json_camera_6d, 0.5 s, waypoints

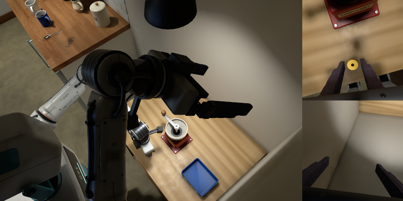R 147 -27 458, 80 5 60, -44 -63 64, 128. L -20 254 1104, 10 51 85, 47 73 -49, 44. Base. Camera 1092, -10 -51 -85
{"right": {"position": [0.147, -0.027, 0.458], "rotation": [-0.410, 0.771, 0.487, -0.437, -0.635, 0.637], "gripper": 0.128}, "left": {"position": [-0.020, 0.254, 1.104], "rotation": [0.875, -0.454, 0.168, 0.473, 0.731, -0.491], "gripper": 0.044}, "base": [0.000, 0.000, 0.000]}

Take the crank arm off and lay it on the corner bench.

{"right": {"position": [0.147, -0.027, 0.458], "rotation": [-0.410, 0.771, 0.487, -0.437, -0.635, 0.637], "gripper": 0.128}, "left": {"position": [0.021, 0.161, 0.994], "rotation": [0.993, -0.010, -0.118, -0.051, 0.859, -0.509], "gripper": 0.044}, "base": [0.000, 0.000, 0.000]}
